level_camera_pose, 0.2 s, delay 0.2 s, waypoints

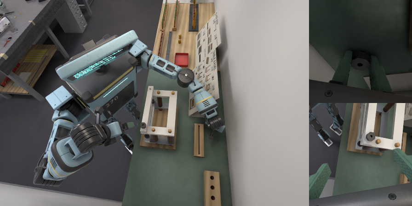R -206 630 261, 19 87 46, 93 -31 20, 110. L 310 1067 441, 22 94 27, -78 0 63, 29. Base. Camera 1084, -8 85 52, 100 9 0
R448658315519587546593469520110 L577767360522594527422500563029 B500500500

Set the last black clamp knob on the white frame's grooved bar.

R449657315 L575754360522594527422500563000 B499500500
